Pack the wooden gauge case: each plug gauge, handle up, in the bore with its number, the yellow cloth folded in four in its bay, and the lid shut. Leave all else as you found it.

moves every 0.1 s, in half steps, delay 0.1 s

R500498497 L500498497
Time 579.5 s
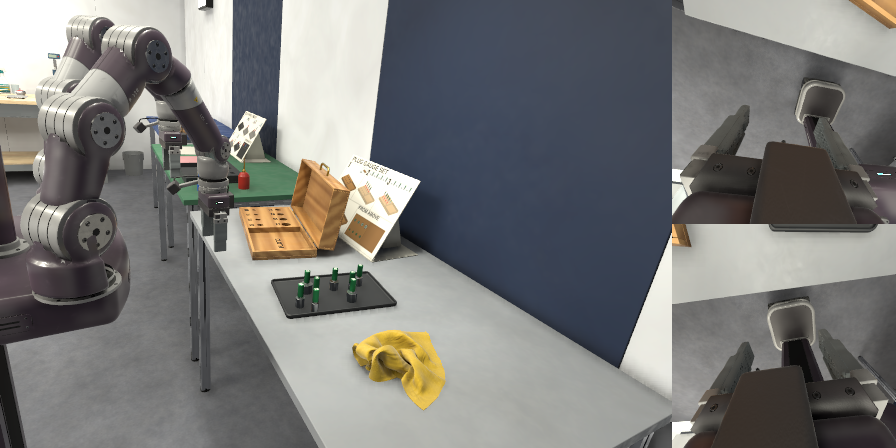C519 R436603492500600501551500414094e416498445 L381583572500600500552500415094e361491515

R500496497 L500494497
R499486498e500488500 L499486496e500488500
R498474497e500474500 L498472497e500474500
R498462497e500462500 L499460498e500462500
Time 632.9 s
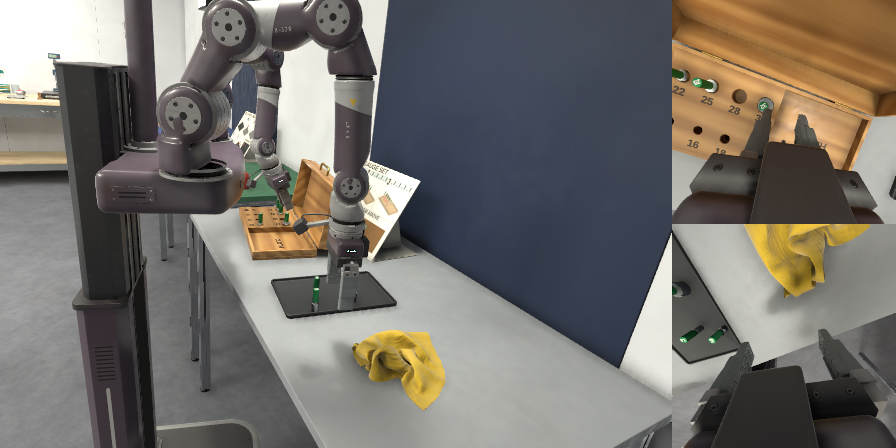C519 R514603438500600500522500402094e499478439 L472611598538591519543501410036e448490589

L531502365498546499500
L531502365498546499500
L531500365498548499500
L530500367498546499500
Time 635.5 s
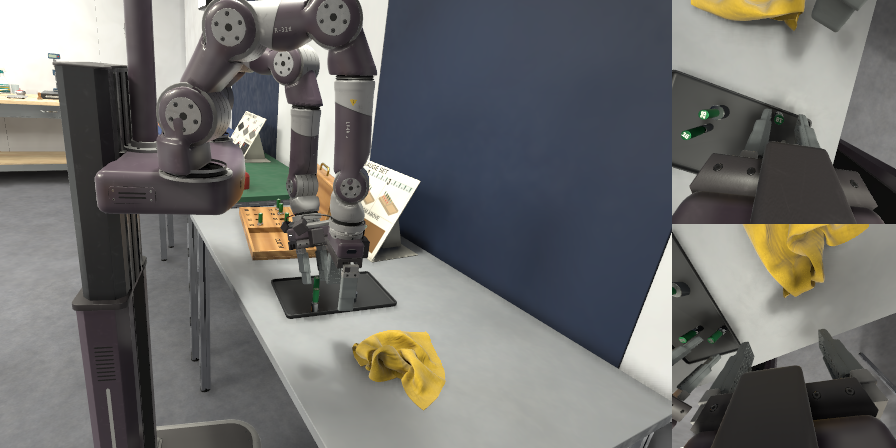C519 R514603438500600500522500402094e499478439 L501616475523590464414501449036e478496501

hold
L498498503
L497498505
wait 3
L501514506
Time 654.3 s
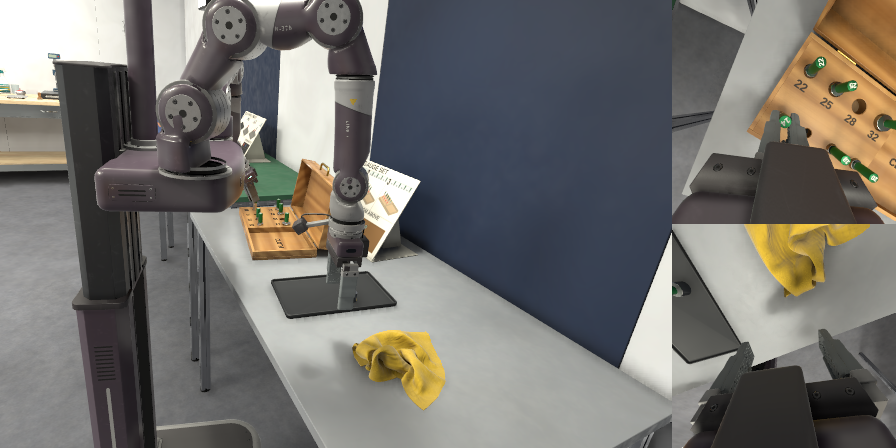C519 R513603438500600500522500402094e499478439 L434621644533590527565499424014e416502609

L500510497
L502514497
L501512498
L502508497
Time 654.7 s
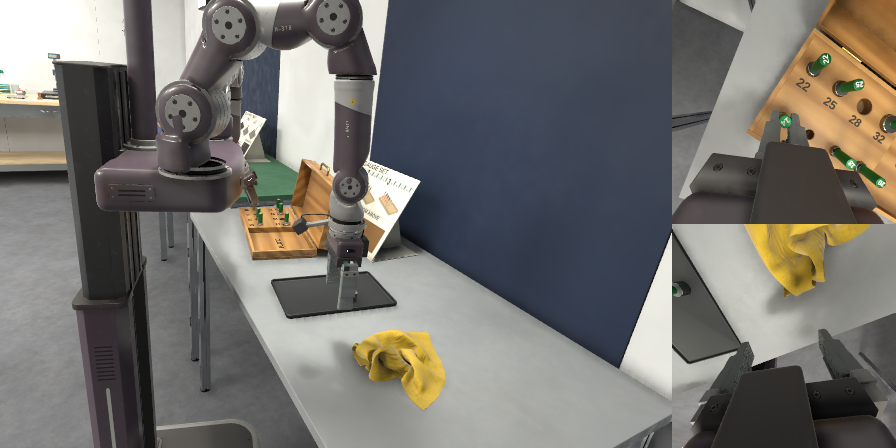C519 R513603438500600500522500402094e499478439 L434624644532591528566500424014e416504609

L502508497
L502508497
L501506498
hold
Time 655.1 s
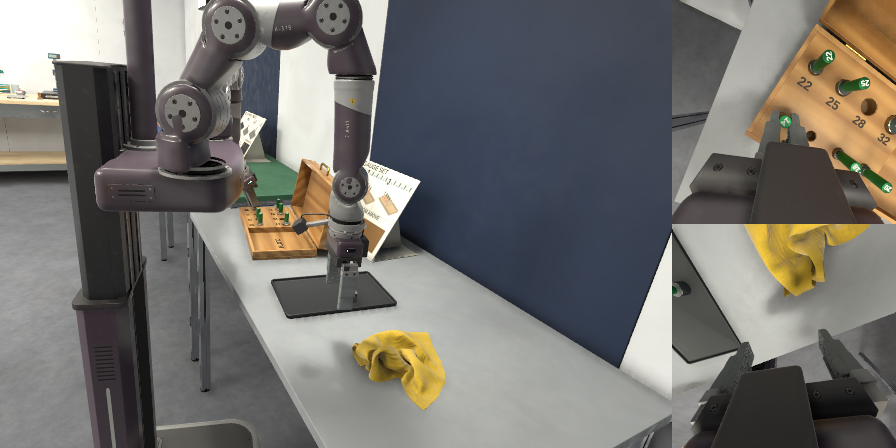C519 R513603438500600500522500402094e499478439 L434626644532591528566500425014e416507610

hold
L502500497500500500516
hold
hold
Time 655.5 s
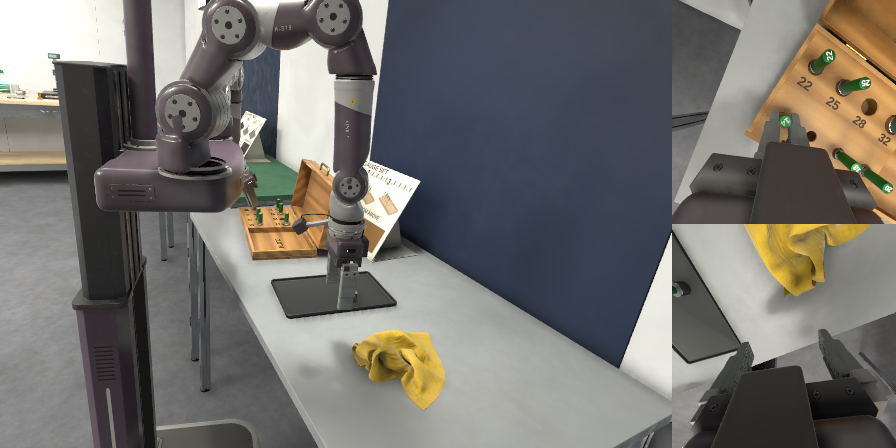C519 R513603438500600500522500402094e499478439 L434626644532591528566500425029e416507610

hold
L497484498
L497458498
L498450499
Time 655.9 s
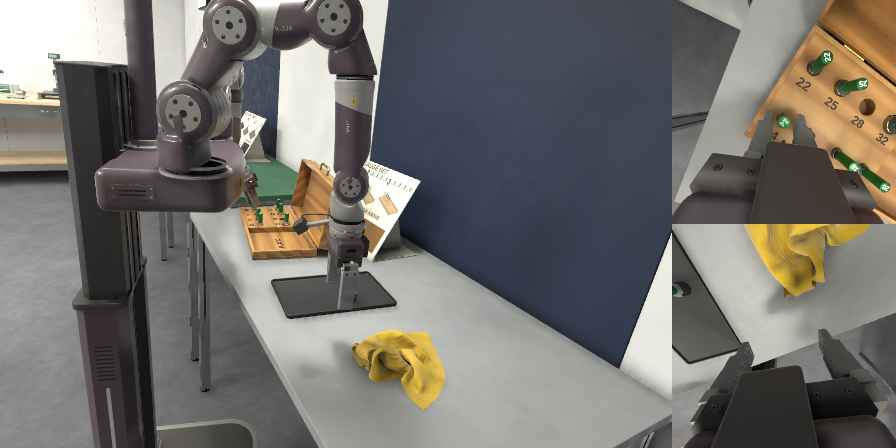C519 R513603438500600500522500402094e499478439 L434625644532591528565500424030e416506610

L500468497501500498503
hold
hold
hold
